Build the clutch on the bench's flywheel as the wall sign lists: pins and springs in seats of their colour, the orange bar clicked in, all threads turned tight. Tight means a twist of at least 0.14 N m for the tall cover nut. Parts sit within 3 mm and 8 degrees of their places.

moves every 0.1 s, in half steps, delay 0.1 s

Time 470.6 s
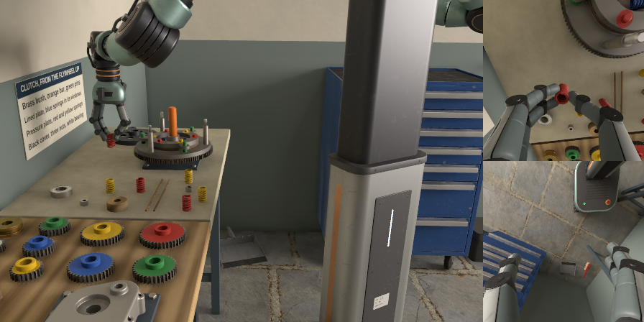C519 R602558616500600500411500454126t500425646i512574647m488574647e667503571 L415584548496600501595504468011t500514645i512486646m488486646e455515477

L571468591500526500500t500490496
L567478572500524500500
L558492546500520498500
L549506520502514498500
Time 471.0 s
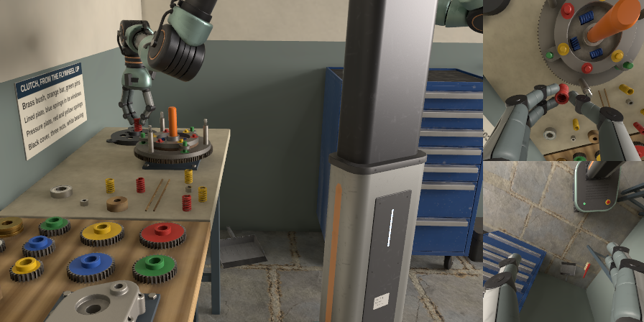C519 R602558617500600500411500454126t500425646i512574647m488574647e667503571 L429578566497600502588504452011t500515645i512486646m488486646e466525493

L538514503502510500500
L524512495
L508504496500502500500
hold
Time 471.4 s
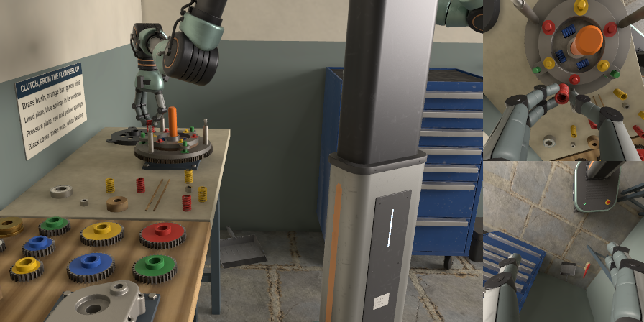C519 R602558616500600500411500454126t500425646i512574647m488574647e667503571 L436580567497600503584504447011t500515645i512486646m488486646e473529495

hold
hold
hold
hold
L500500496
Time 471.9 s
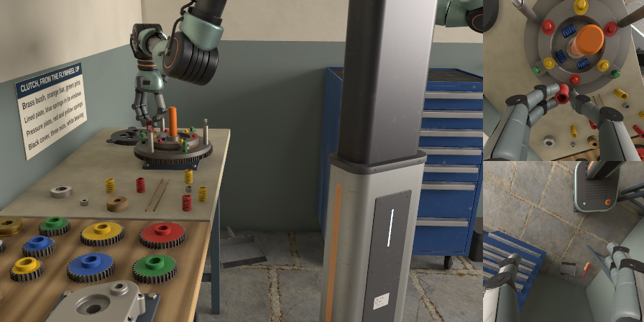C519 R602558616500600500411500454126t500425646i512574647m488574647e667503571 L436581567497600502584504446011t500515645i512486646m488486646e473529495

hold
hold
hold
L518502497502500502500
L534506495
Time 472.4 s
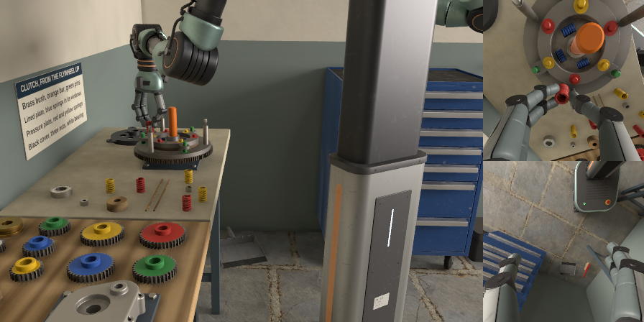C519 R602558616500600500411500454126t500425646i512574647m488574647e667503571 L435581567497600502584504446011t500515645i512486646m488486646e473529495

L536508495504500502500
L526510495
L514514497
L504518498
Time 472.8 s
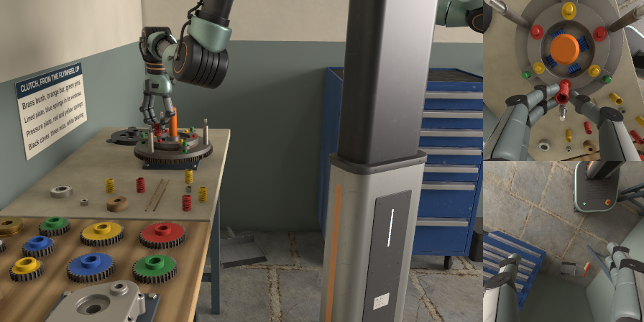C519 R602558616500600500411500454126t500425646i512574647m488574647e667503571 L442583567496600505584506447011t500515645i512486646m488486646e479530493

L500518498
L500514498
L502508498
hold
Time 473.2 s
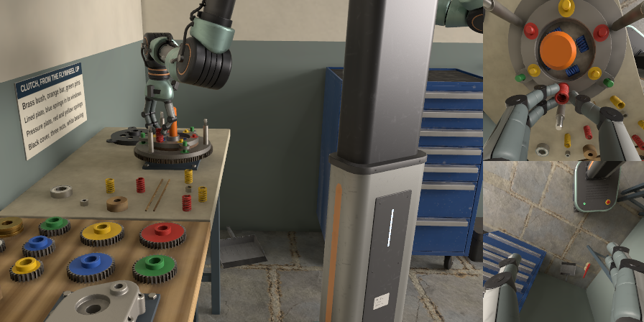C519 R602558616500600500411500454126t500425646i512574647m488574647e667503571 L442587567496600504584506447011t500515645i512486646m488486646e480531493

L500498498
hold
hold
hold
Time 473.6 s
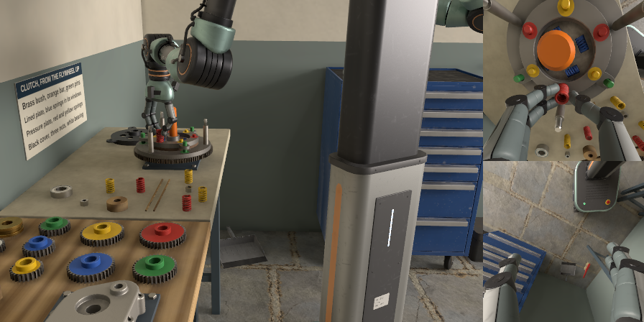C519 R602558616500600500411500454126t500425646i512574647m488574647e667503571 L442587567496600504584506447011t500515645i512486646m488486646e480531493

Lt500495498i500504499m500504499
Lt500501500i500501500m500501500
Lt500501500i500499500m500499500
Lt500502500i500497500m500497500
Lt500503500i500496500m500496500
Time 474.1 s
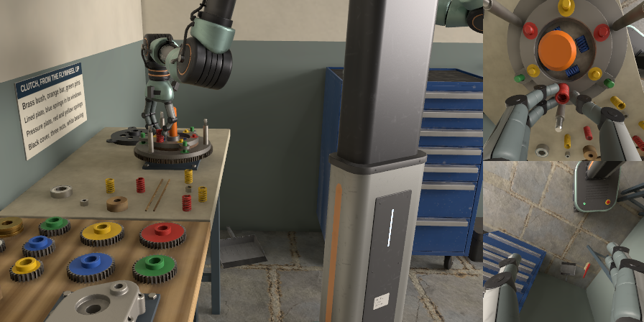C519 R602558616500600500411500454126t500425646i512574647m488574647e667503571 L442587567496600504584506447014t500517645i512485647m488485647e480531493

hold
Lt500502500
Lt500502500i500499500m500498500
L500488498i500499500
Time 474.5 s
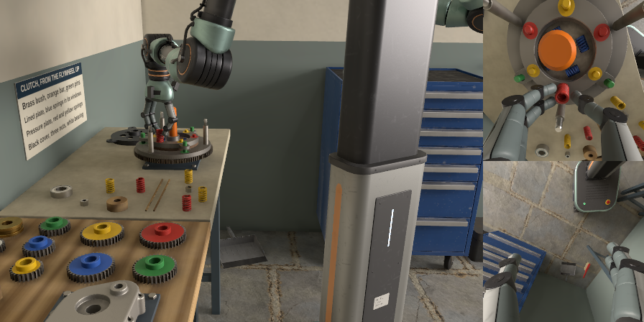C519 R602558616500600500411500454126t500425646i512574647m488574647e667503571 L442587567496600504584506447021t500520645i512481647m488482647e480531493

L500468498
L498450492500498502500t500504500i500496500m500496500
L495444480500492500500
L492456458500486500500
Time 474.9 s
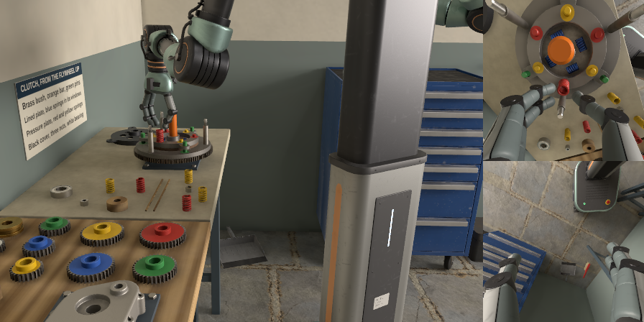C519 R602558616500600500411500454126t500425646i512574647m488574647e667503571 L442580566495600505585507447026t500523645i512479647m488479647e479530492

L488470434500480500500
L491498412498474498500
L492526400498470498500
L494550394498468498500
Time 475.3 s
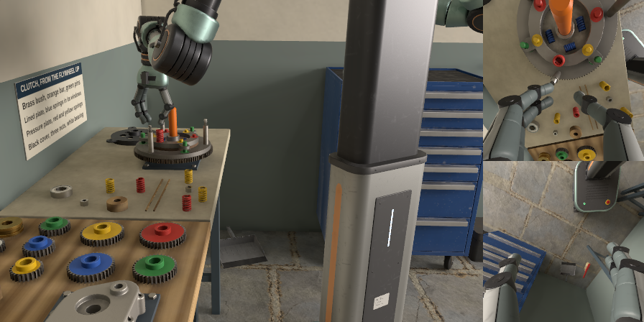C519 R602558616500600500411500454126t500425646i512574647m488574647e667503571 L440576552495600503592506462030t500524645i512477647m488477647e470525478

L494564396500466498500
L494574398500466498500
L492576404500468498500
L493568418498474500500
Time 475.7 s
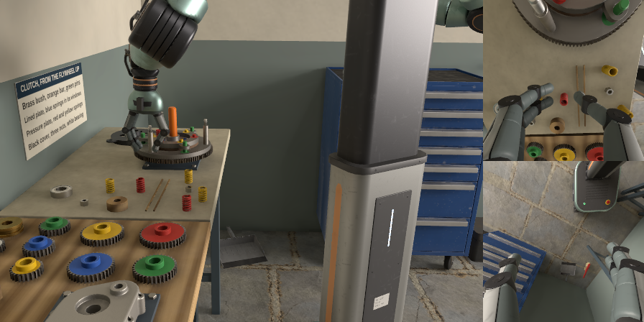C519 R602558616500600500411500454126t500425646i512574647m488574647e667503571 L439590531496600501599504485030t500524645i512477647m488477647e465513458

L494550438498480500500
L497530462500488500500
hold
hold
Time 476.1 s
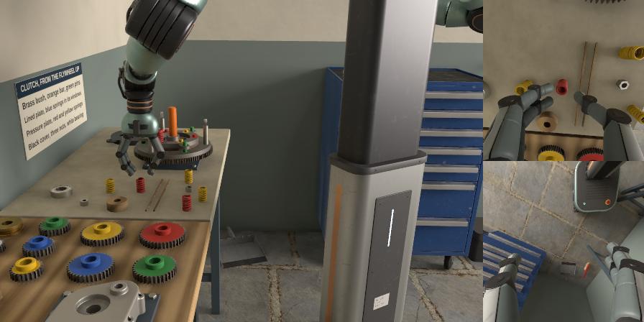C519 R602558616500600500411500454126t500425646i512574647m488574647e667503571 L437600519496600500600504497030t500524645i512477647m488477647e466509452

L502498500
hold
L502500500500496500500
L500502500500488500500
L498506502500482500500
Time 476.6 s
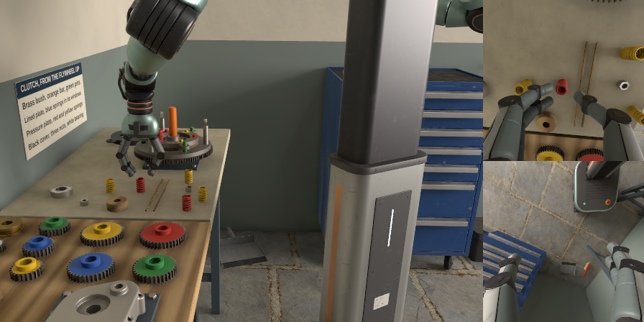C519 R602558616500600500411500454126t500425646i512574647m488574647e667503571 L438600519496600500600504499030t500524645i512477647m488477647e466509452

L498508502500476500500
L498516500500478500500
L500526500
L500526500
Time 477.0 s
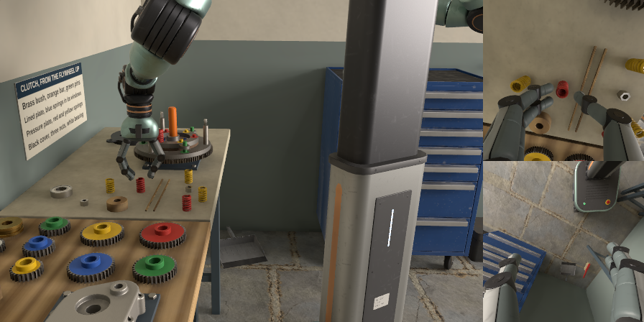C519 R602558616500600500411500454126t500425646i512574647m488574647e667503571 L437603520496600499599504514030t500524645i512477647m488477647e467511453

L500516500
L500508498500500500500t500495500i500505500m500505500
hold
Lt500495500i500505500m500505500
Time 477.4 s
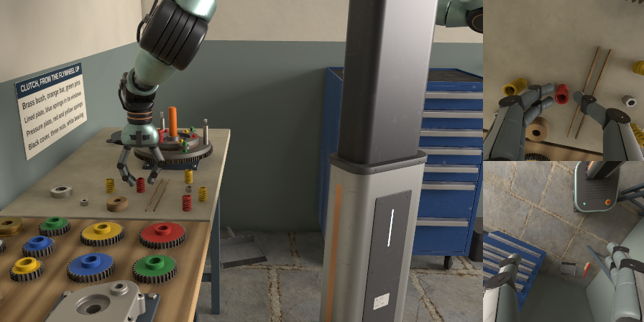C519 R602558616500600500411500454126t500425646i512574647m488574647e667503571 L437606520496600499599504514026t500522645i512479647m488479647e470514455

Lt500495500i500505500m500505500
Lt500499500i500501500m500501500
Lt500489496i500509497m500509497
Lt500477489i500519492m500519492
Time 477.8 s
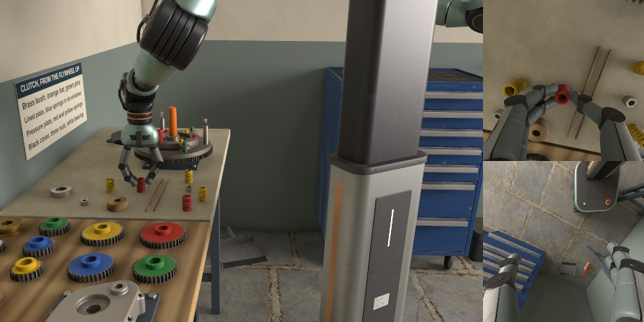C519 R602558616500600500411500454126t500425646i512574647m488574647e667503571 L437606520496600499599504514017t500517645i512484647m488483647e470514455

Lt500475487i500520491m500521491
L500494498t500482491i500514494m500515494
L502486498t500483492
L498474510500498500500
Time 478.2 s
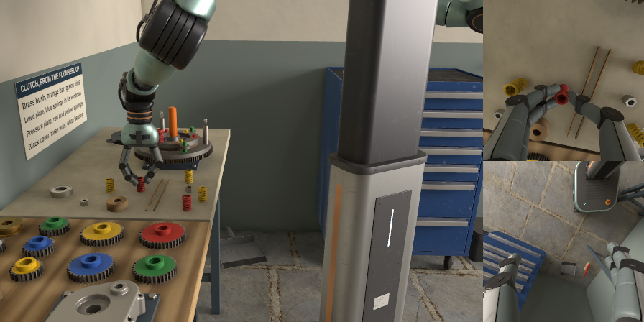C519 R602558616500600500411500454126t500425646i512574647m488574647e667503571 L437606520496600499599504514010t500514644i512487646m488486646e470514455

L489458532500496500500
L478442561500490500500
L469432589500486500500
L462424607500484500500
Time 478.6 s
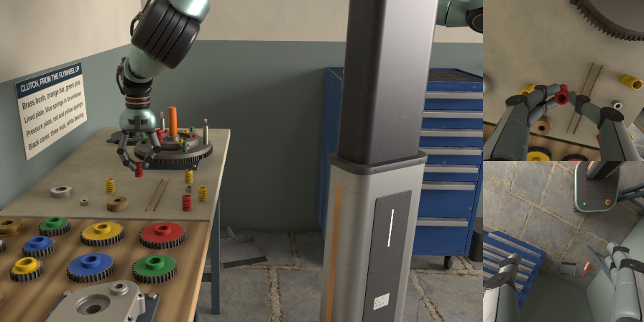C519 R602558616500600500411500454126t500425646i512574647m488574647e667503571 L434596528496600499598504519010t500514644i512487646m488486646e466513458

L462422611500484500500
L472430611500482500500
L488438619500482500500
L511456624500482500500t500482491i500515494m500516493
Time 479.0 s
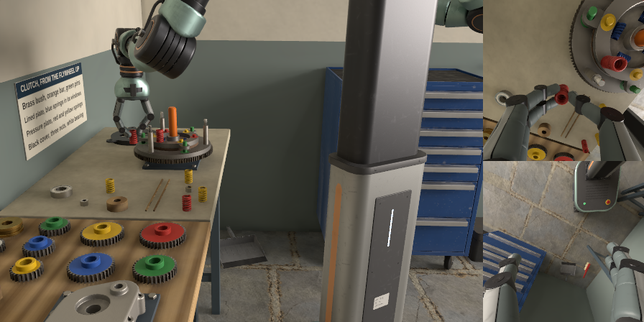C519 R602558616500600500411500454126t500425646i512574647m488574647e667503571 L427581552497600499595504531010t500514644i512487646m488486646e463521478

L531474629500482500500
L551490626500484500500
L566500620500486502500t500480490i500516493m500517492
L568504598500488502500
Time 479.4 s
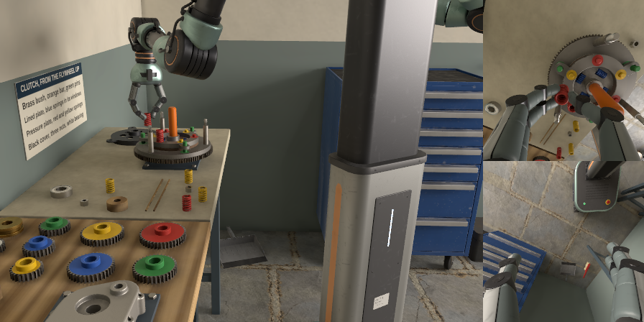C519 R602558616500600500411500454126t500425646i512574647m488574647e667503571 L434577579497600498590503542010t500514644i512487646m488486646e472528507

L559508568502492502500m500518493
L537506537502496500500i500517493
hold
L500500500
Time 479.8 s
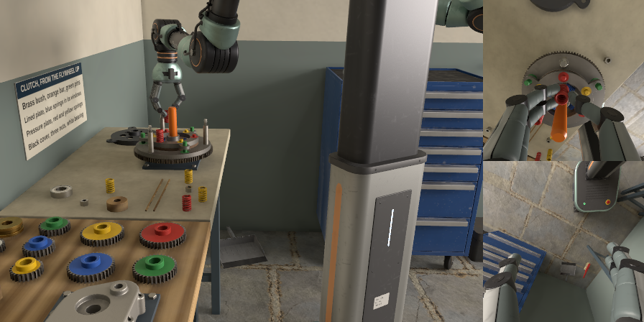C519 R602558616500600500411500454126t500425646i512574647m488574647e667503571 L445578592497600498588504547010t500514644i512487646m488486646e483528523

hold
Lt500481491i500515494m500517493
hold
L500500498t500482492i500514494m500516493
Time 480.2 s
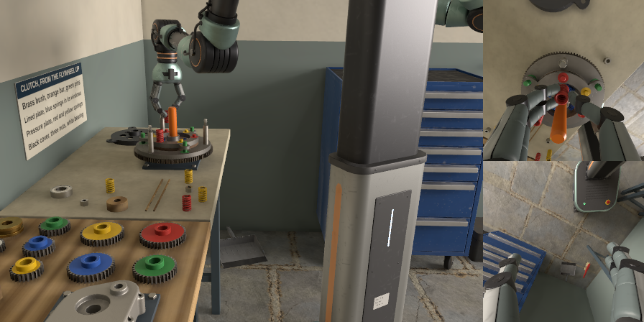C519 R602558616500600500411500454126t500425646i512574647m488574647e667503571 L444579592497600498588503547010t500514644i512487646m488486646e484528523

L494514506500500504500t500483492
L489528514498500508500m500515493
L490530512
L496522504i500513494
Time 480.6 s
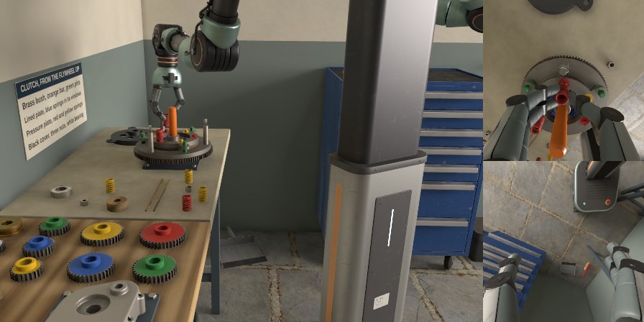C519 R602558616500600500411500454126t500425646i512574647m488574647e667503571 L443583594494600497588507547010t500514644i512487646m488486646e484527525

L500518498
L500512496
L502508496t500482491i500514494m500516493
hold
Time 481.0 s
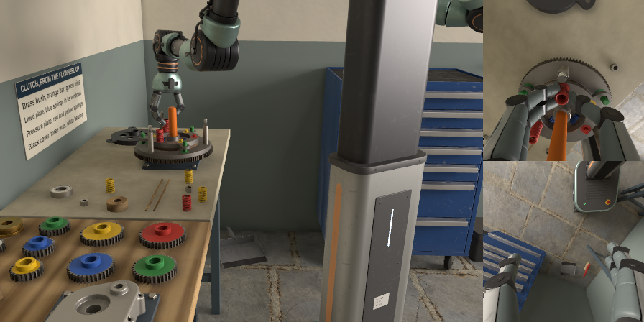C519 R602558616500600500411500454126t500425646i512574647m488574647e667503571 L443586595494600497588507547010t500514644i512487646m488486646e484527526

L500498498
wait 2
L500498498
Lt500490496i500508497m500508497
Lt500499500i500501500m500501500
Lt500501500i500499500m500499500
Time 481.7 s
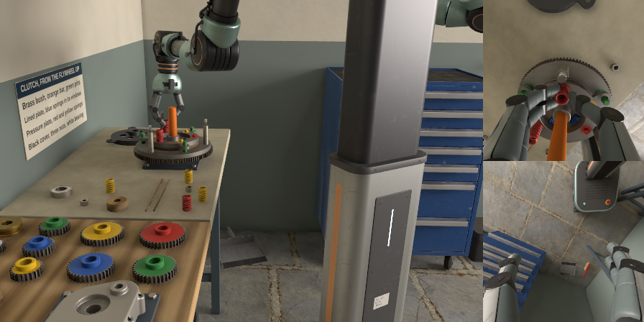C519 R602558616500600500411500454126t500425646i512574647m488574647e667503571 L443587595494600497588507547011t500514644i512487646m488486646e484527526

Lt500502500i500497500m500498500
Lt500502500m500497500
hold
Li500499500
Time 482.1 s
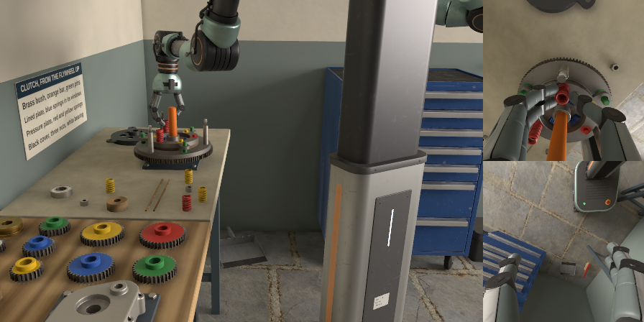C519 R602558616500600500411500454126t500425646i512574647m488574647e667503571 L443587595494600497588507547016t500517645i512484646m488483646e484527526

Lt500502500i500498500m500499500
L500488498t500502500i500497500m500499500
L500468498t500502500m500499500
L502444492t500505500i500495500m500496500
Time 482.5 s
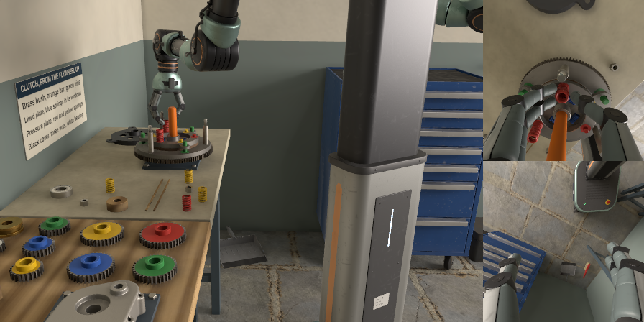C519 R602558616500600500411500454126t500425646i512574647m488574647e667503571 L443585595494600497588507547021t500519645i512482646m488481646e484527526

L507424482m500496500
L517424465500500498500
L526436445500500496500
L531462421500500496500
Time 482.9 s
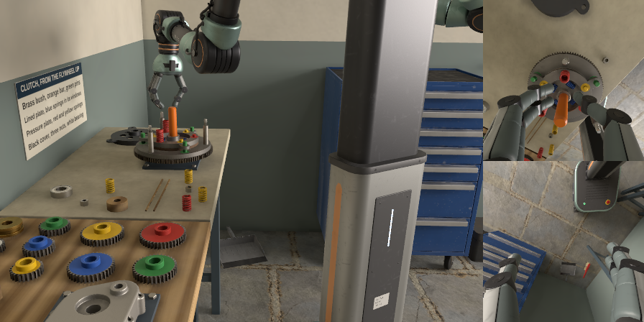C519 R602558616500600500411500454126t500425646i512574647m488574647e667503571 L445571590494600498588506547029t500524645i512477646m488478646e485528523

L532488399500500496500
L530516387
L528536379
L526544379
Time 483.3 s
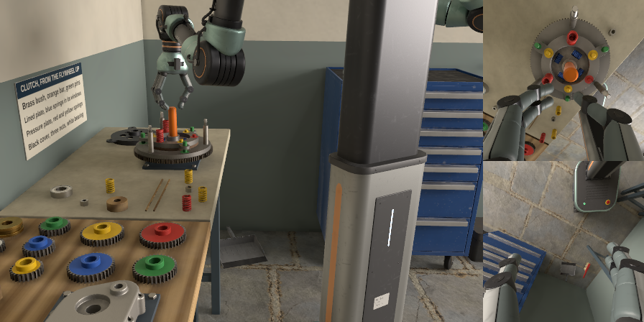C519 R602558616500600500411500454126t500425646i512574647m488574647e667503571 L452570569496600498588505547029t500524645i512477646m488477646e487532505

L524544377
L524542377
L523540375500500498500
L524540377
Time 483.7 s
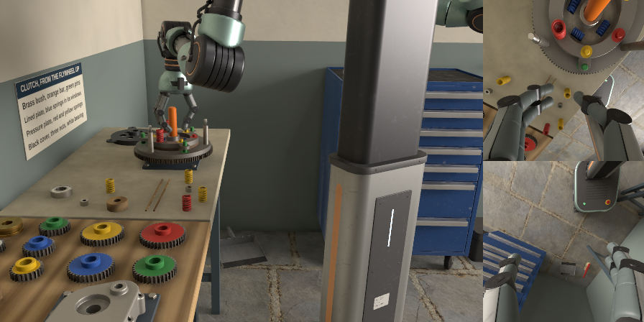C519 R602558616500600500411500454126t500425646i512574647m488574647e667503571 L457579544496600498588505547029t500524645i512477646m488477646e487529475

L526544379
L528548379
L528548383
L530550381
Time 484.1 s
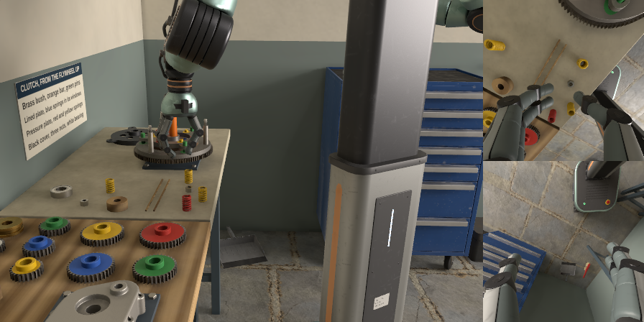C519 R602558616500600500411500454126t500425646i512574647m488574647e667503571 L462589519497600498588504547029t500524645i512477646m488477646e482513448

L530548383
L524540401
L519528425
L510516456
